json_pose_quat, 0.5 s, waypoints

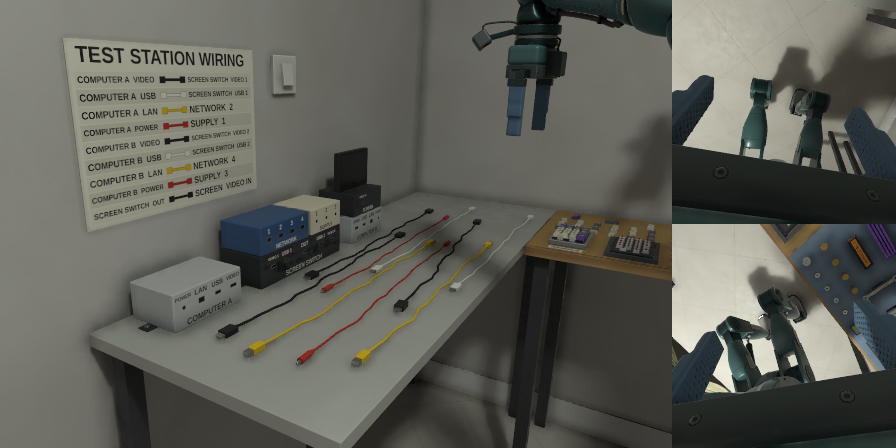R 271 -391 375, 9 6 -99, -38 -92 -9, 110. L 500 110 345, 0 0 -100, 0 -100 0, 110. Base. Camera 225 978 420, 58 -77 -27, -79 -61 1
{"right": {"position": [0.271, -0.391, 0.375], "rotation": [0.037, -0.979, 0.198, -0.038], "gripper": 0.110}, "left": {"position": [0.500, 0.110, 0.345], "rotation": [0.000, 1.000, 0.000, 0.001], "gripper": 0.110}, "base": [0.000, 0.000, 0.000]}

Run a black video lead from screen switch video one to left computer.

{"right": {"position": [0.260, -0.467, 0.275], "rotation": [0.099, -0.916, 0.388, -0.023]}}
